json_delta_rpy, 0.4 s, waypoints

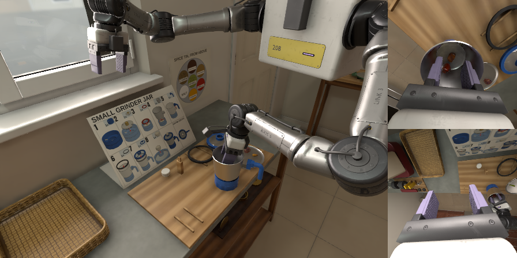R 642 -210 460, 21 1 -98, -94 -29 -20, 66. L 357 7 140, 20 -15 -97, -58 -81 0, 41. Base. Camera 776 465 645, -44 -72 -53, -84 54 -3

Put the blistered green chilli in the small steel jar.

{"right": {"position": {"x": 0.3, "y": 0.2, "z": 0.2}, "rotation": {"roll": -0.2, "pitch": 0.9, "yaw": 0.0}}, "left": {"position": {"x": -19.2, "y": -10.4, "z": 68.6}, "grip": 0.48}, "base": {"forward": 0.3, "left": 0.0, "turn_left": 0.0}}
